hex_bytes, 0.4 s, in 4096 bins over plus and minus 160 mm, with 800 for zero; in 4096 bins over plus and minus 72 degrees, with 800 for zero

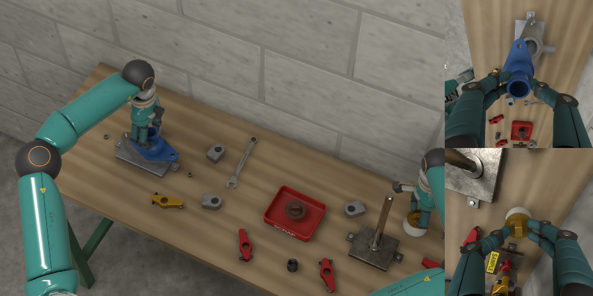R 419 1618 863, 0 100 0, 10 0 99, 26, tips 0 -22 145, 12 22 146, -12 22 146. L -236 1510 1043, 0 100 0, 46 0 89, 26, tips 0 23 145, 12 -20 146, -12 -20 146. Base. Camera 1677, -3 83 55, 100 4 0

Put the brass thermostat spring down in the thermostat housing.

800800800800800800E5D8008658018007A78008007AE800800800800800800800E9A800800800800800800800800800800800800
